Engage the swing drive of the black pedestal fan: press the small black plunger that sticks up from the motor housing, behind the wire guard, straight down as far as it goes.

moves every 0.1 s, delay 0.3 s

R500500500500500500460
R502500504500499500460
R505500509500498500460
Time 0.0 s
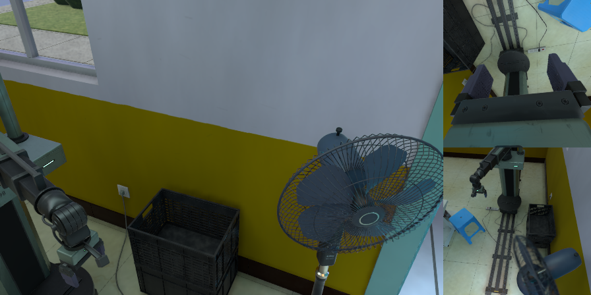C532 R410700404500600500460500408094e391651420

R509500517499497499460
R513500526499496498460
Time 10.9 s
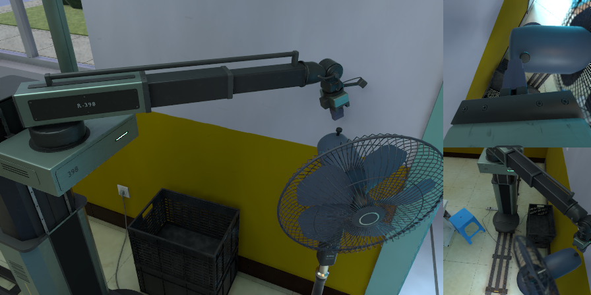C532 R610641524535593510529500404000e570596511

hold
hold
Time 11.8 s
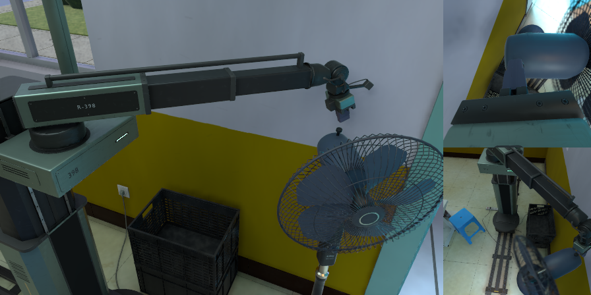C532 R612644522535593510528500404000e571599510

R500513500e501513500
hold
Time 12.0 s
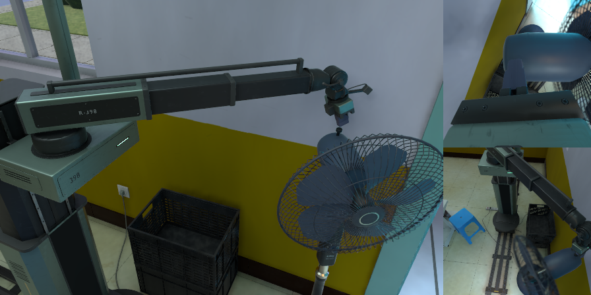C532 R612649522535593510528500404000e571603510

hold
hold
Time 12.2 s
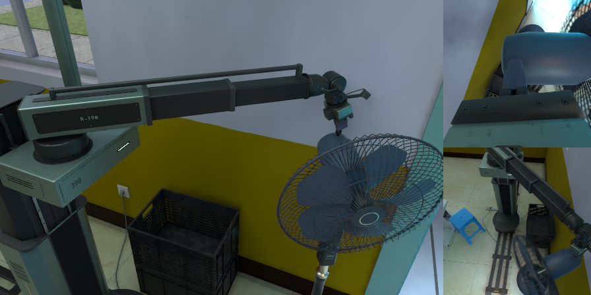C532 R612652522536593510528500404000e571607510

hold
R502498500
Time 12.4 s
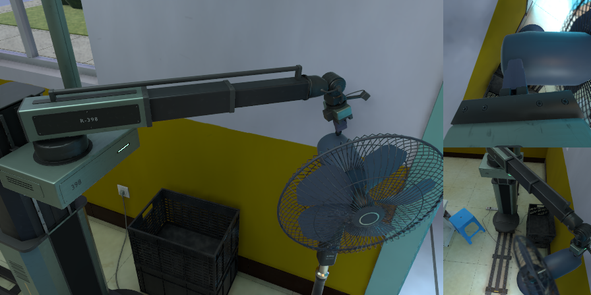C532 R612652522535593510528500404000e571607510

R502492500e501491500
R501484500e500484500
R499478500e499480500
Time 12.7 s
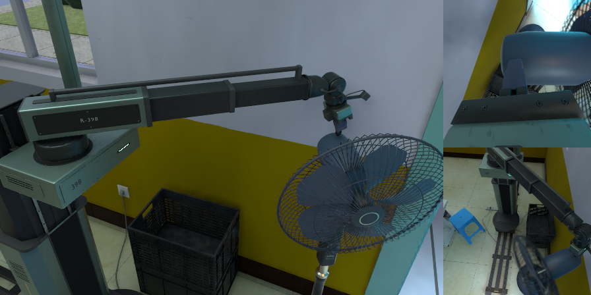C532 R612652522535593510528500404000e571606510

R499478500e500478500
R500483500e500482500
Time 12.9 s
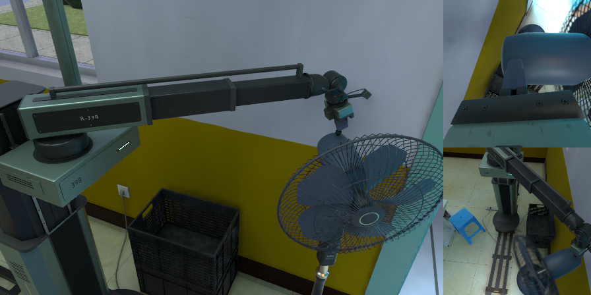C532 R612648522535593510528500404000e571603510

R500491500e501491500
hold
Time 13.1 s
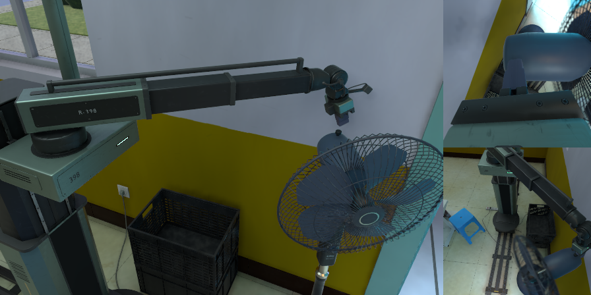C532 R612643522535593510528500404000e571598510

hold
hold
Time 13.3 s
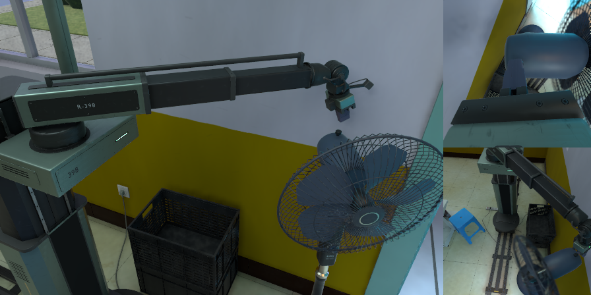C532 R612641522535593510528500404000e571596510

hold
R496500502500500500540
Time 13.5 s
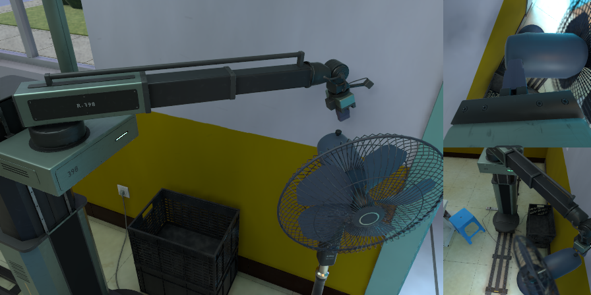C532 R612641522535593510528500404000e571596510

R490500503500500501540
R483500505500499501540
R477500507500498501540
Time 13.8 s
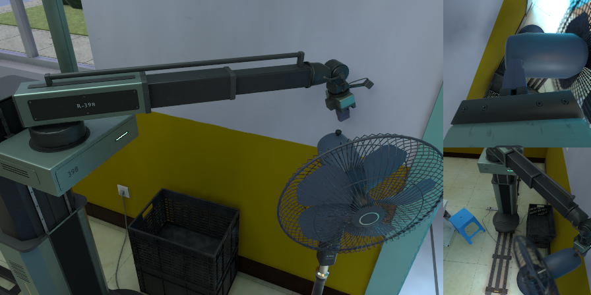C532 R612641522535593510528500404000e570596511

R471500509500498501540
R467500511500497501540
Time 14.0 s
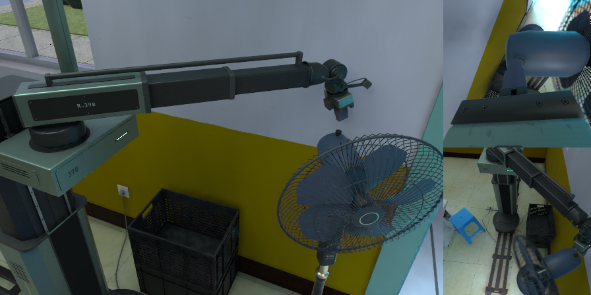C532 R609641523535593510528500404001e567596511

R466501511500497501540
R467501510500498502540
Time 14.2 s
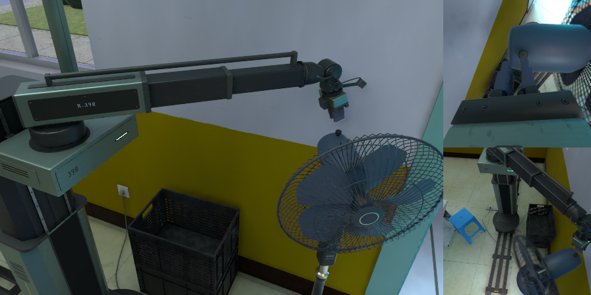C532 R603641525534593511530500405030e561596512

R470501509499498502528
R474501509499497501500
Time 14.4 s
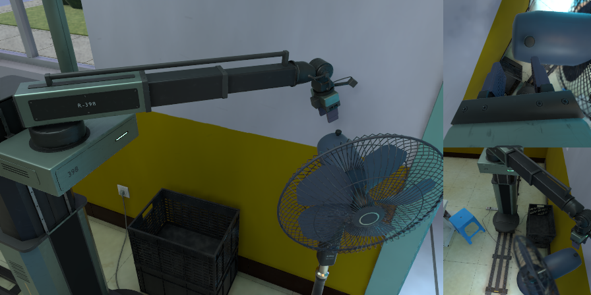C532 R596641527533594512532500405059e554596514

R481500506
R488500503
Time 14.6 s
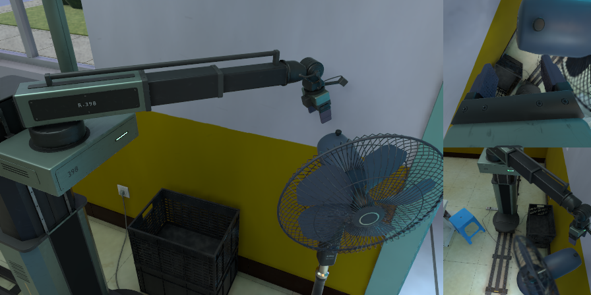C532 R589642529532594512533500406088e548596515

R494500502
hold
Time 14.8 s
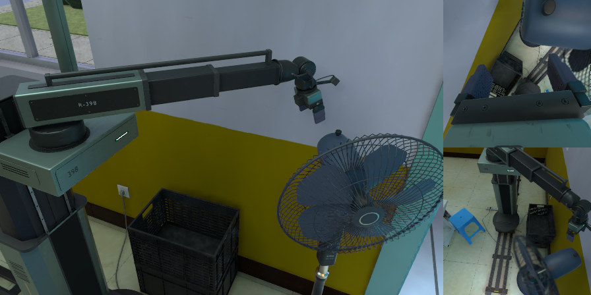C532 R583642531531594512536500407094e544596516

hold
hold
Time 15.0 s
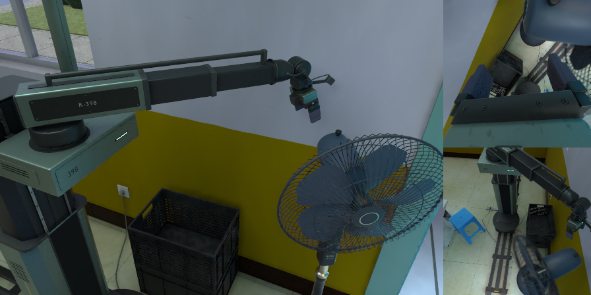C532 R581642531531594512536500407094e542596517

hold
hold
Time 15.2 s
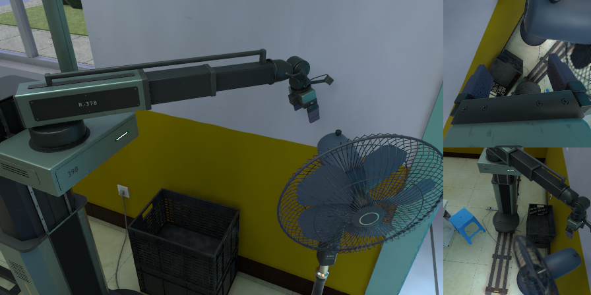C532 R581642532531594512536500407094e542596517

hold
hold
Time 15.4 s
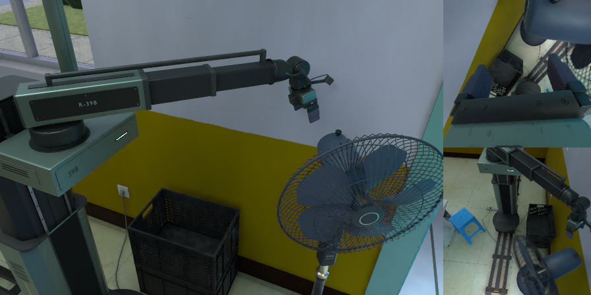C532 R581642532531594512536500407094e542596517

hold
hold
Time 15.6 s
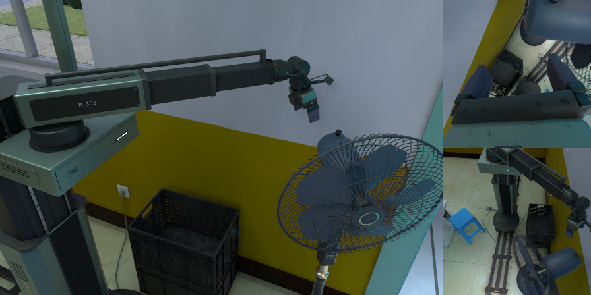C532 R581642532531594512536500407094e542596517

hold
hold
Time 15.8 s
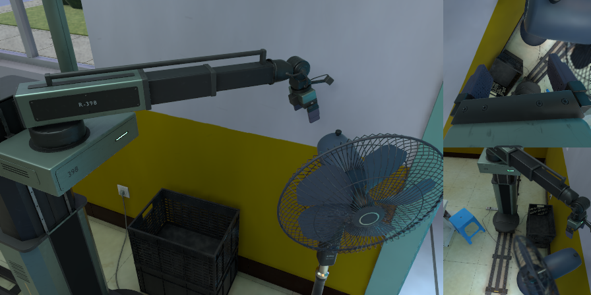C532 R581642532531594512536500407094e542596517

done
